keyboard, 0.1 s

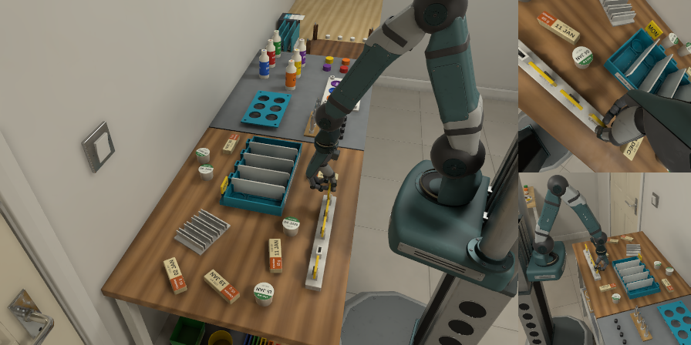R 205 797 847, 58 80 -15, -77 60 21, 0, tips 17 45 122, 18 59 108, 6 44 74. Base. Camera 866, -1 65 76, 100 1 0

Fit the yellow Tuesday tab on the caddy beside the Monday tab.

> a1 r13
